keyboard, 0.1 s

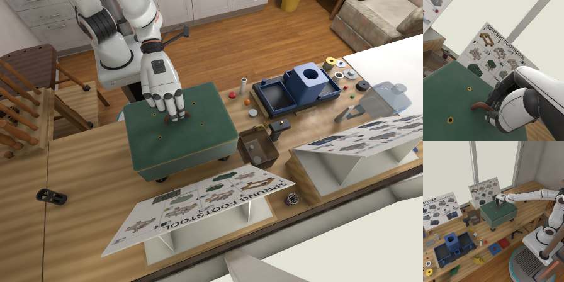R -130 536 387, 2 98 -21, 30 -21 -93, 7, tips 21 50 176, 33 78 178, 8 78 178, -14 61 79, -31 59 72. Base. Camera 798, -2 89 46, 100 2 0

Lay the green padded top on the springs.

> z2 thumb 0 -1 0 index 0 2 0 middle -1 2 0
